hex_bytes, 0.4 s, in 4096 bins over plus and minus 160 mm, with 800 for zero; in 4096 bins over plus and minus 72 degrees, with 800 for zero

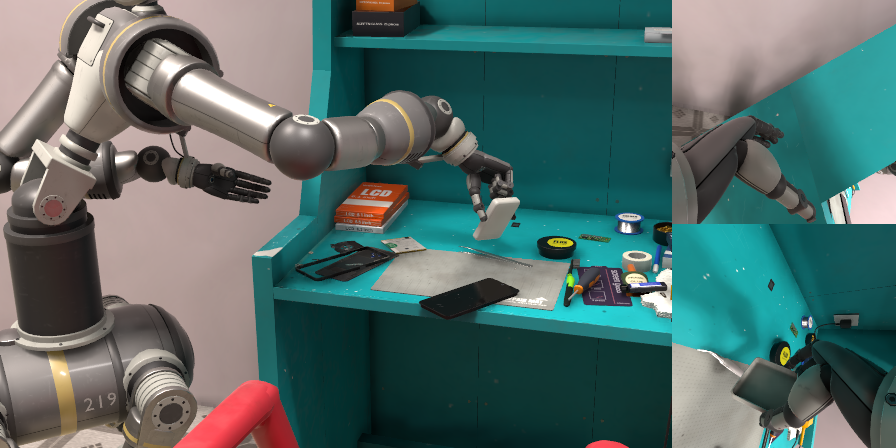R 260 573 1632, 23 79 -57, 81 17 56, 39, tips 12 3 104, 13 71 105, 5 38 52, -9 36 47, -18 35 42. L -188 579 1893, 73 -4 -68, -63 -43 -65, 81, tips 13 10 103, 18 -89 104, 3 -89 105, -11 -90 102, -24 -88 86. Camera 1407, -1 34 94, 100 3 0

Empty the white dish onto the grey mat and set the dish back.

A2895467C776A7E6C3B67800800800800800800800800800800800800800800800800800800800800800000800800800800800800800800800800800800800800800
